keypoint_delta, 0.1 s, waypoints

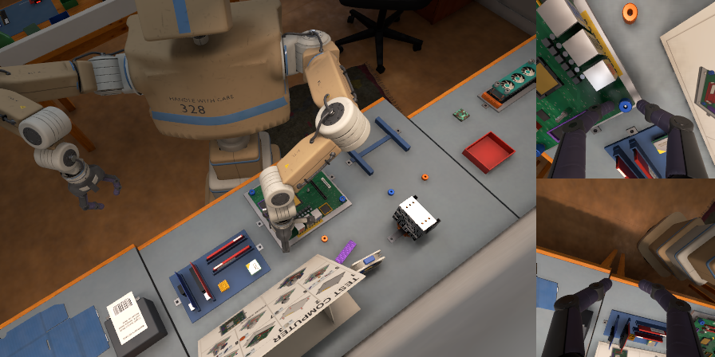R -530 874 420, 0 100 0, 66 0 75, 38, tips 0 -28 146, 0 27 147. L -38 1024 342, 0 100 0, 10 0 -100, 31, tips 0 24 146, 0 -24 147. Base. Camera 1866, -7 88 47, 100 8 0

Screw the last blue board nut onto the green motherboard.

R499499501499500495504501502t500500500i500500500 L500485500500500495500500505t500500500i500499500 B500500500
